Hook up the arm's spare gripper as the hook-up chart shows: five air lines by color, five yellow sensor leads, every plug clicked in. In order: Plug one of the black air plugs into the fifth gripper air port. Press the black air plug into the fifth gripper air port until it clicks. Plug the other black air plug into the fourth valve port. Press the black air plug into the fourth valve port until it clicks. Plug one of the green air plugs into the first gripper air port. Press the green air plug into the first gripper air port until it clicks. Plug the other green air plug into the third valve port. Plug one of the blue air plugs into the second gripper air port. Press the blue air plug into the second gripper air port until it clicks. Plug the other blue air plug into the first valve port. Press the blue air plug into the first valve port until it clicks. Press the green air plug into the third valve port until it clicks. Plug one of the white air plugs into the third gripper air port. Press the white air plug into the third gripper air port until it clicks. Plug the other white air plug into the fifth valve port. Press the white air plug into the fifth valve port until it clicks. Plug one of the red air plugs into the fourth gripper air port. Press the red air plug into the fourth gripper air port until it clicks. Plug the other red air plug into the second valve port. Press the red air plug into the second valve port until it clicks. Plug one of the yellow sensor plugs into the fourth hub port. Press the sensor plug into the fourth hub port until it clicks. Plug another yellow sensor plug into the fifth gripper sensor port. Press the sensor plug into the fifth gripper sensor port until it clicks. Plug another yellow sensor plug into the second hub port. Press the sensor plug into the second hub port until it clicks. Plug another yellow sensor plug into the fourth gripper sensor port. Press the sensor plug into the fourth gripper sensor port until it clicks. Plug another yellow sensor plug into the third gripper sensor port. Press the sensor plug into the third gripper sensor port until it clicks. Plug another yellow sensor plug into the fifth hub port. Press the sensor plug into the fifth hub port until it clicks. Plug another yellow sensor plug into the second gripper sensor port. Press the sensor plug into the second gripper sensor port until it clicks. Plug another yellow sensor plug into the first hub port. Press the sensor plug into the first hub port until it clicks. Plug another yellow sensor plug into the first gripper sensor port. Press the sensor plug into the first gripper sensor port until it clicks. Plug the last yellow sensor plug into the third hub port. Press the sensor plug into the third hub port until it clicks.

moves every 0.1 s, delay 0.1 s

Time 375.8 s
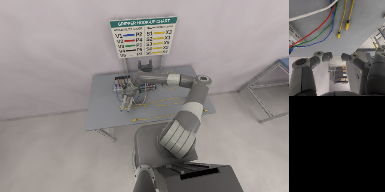C559 R454698362442579481519490402024t500475658i530622659m500523660r470625656e588629349

R490532488497503505500e499535491
R493526490498502504500
R495517493
R497510496500501501500
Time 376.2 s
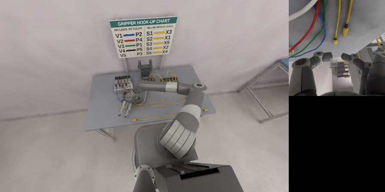C559 R449712356435573480515486402024t500475658i530622659m500523660r470625656e588643345

hold
hold
hold
hold
R501503500
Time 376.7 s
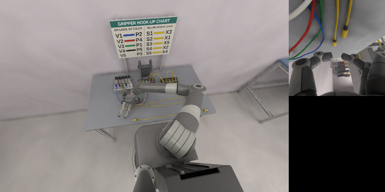C559 R448714356434573480514487402024t500475658i530622659m500523660r470625656e588645345

R501507500500501500500e499496502
R500510501499502500500e498490505
R500513501500502500500
R501516501500502500500
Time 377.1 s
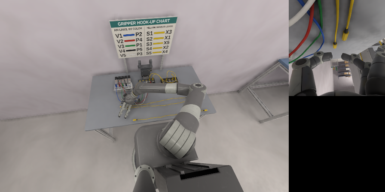C559 R448716356434573481513486402024t500475658i530622659m500523660r470625656e587643346

R501516500500502500500
R501512500
R500509500500501500500e498498502
R500506500e497492505
